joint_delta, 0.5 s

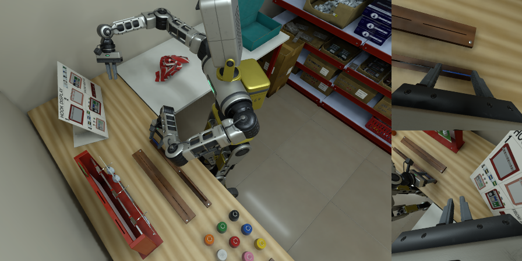R joints 107 58 -100 78 -58 79 -56, 523 -291 325, 14 48 -87, 96 -28 0, 15. L joints 66 0 -105 91 -140 92 123, 402 -32 45, 45 20 -87, 40 -92 0, 69. Torso joints 474. Base. Camera 381 631 1147, -16 -51 -84, -96 29 1

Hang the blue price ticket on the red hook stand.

L508503507511507510499485 B500500500
